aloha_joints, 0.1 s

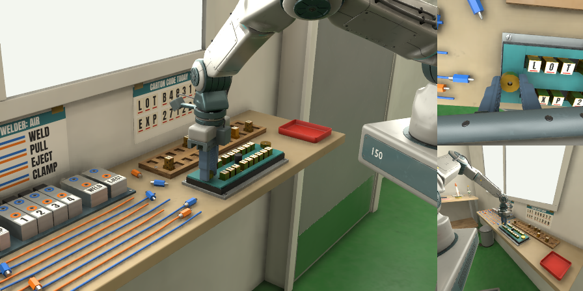R joints -4 64 -54 109 71 50 143, 455 -279 804, 0 0 -100, -79 -62 0, 25. Torso joints 546. Base. Camera 931 762 1329, -40 -84 -37, -91 42 3
[-0.077, 1.118, -0.940, 1.895, 1.246, 0.872, 2.498, 0.23, 0.546, 0.000, 0.000, 0.000]

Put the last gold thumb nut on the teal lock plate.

[-0.073, 1.120, -0.939, 1.892, 1.247, 0.872, 2.497, 0.36, 0.546, 0.000, 0.000, 0.000]
